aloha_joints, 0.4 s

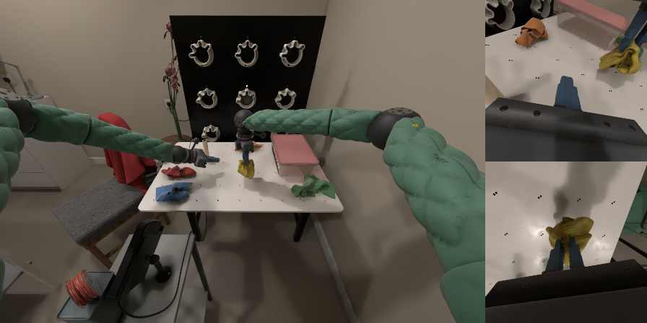R joints 92 20 -102 83 -82 84 132, 843 15 120, -12 -4 -99, -94 -32 12, 11. L joints 105 39 -140 91 -132 -23 43, 906 169 81, 41 -81 -42, -89 -45 0, 0. Torso joints 643. Base. Head 2 36. Camera 154 7 637, 80 3 -60, 4 -100 0
[1.825, 0.688, -2.443, 1.595, -2.300, -0.405, 0.757, 0.00, 1.610, 0.353, -1.773, 1.442, -1.434, 1.473, 2.309, 0.10, 0.643, 0.000, 0.000, 0.000, 0.035, 0.630]

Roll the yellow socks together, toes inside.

[1.826, 0.688, -2.444, 1.594, -2.300, -0.406, 0.759, 0.01, 1.619, 0.457, -1.803, 1.624, -1.342, 1.548, 2.374, 0.05, 0.643, 0.000, 0.000, 0.000, 0.034, 0.628]
